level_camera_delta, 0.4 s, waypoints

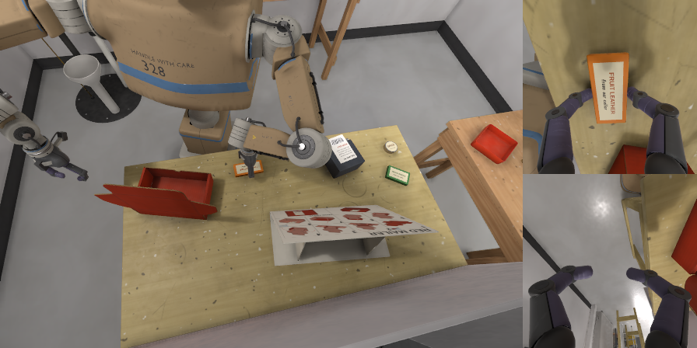R -580 757 302, -2 98 -17, 99 -1 -15, 45, tips 0 -31 130, 0 30 130. L -7 871 410, 0 100 0, 21 0 -98, 47, tips 0 32 146, 0 -32 147. Base. Camera 889, 5 91 40, 100 -5 0

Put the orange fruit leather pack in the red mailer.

R500500500500500500501t500500500i500501500 L500484497500501500485t500489498i500516497 B500500500
